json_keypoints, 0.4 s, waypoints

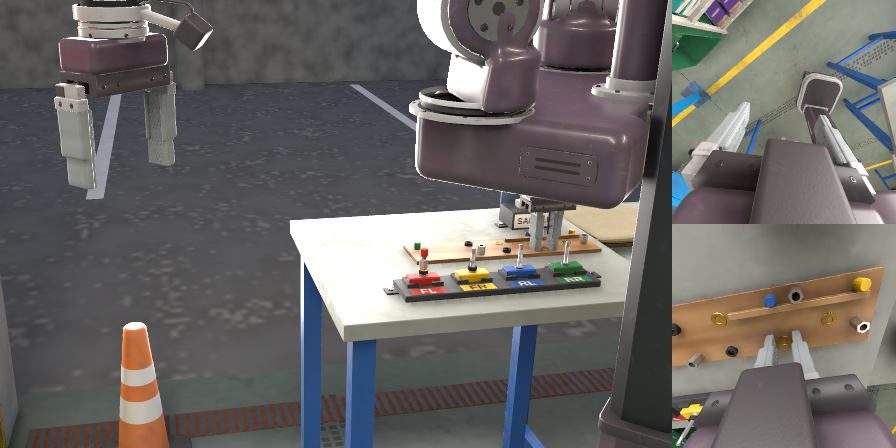R 170 -487 20, 0 0 -100, -70 -71 0, 24. L 323 432 357, 0 0 -100, 0 -100 0, 94. Base. Camera -262 970 562, 50 -80 -33, -85 -53 1
{"right": {"points": [169.3, -487.2, 139.9, 185.0, -471.6, 19.9, 154.0, -503.0, 19.9]}, "left": {"points": [323.2, 432.0, 477.2, 323.0, 375.0, 357.2, 323.0, 489.0, 357.2]}, "base": [0.0, 0.0, 0.000]}

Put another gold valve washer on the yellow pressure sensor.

{"right": {"points": [168.9, -486.6, 138.5, 176.5, -479.7, 18.5, 162.1, -493.9, 18.5]}, "left": {"points": [323.3, 431.1, 477.4, 323.2, 374.1, 357.4, 323.2, 488.1, 357.4]}, "base": [-0.1, 0.1, 0.000]}
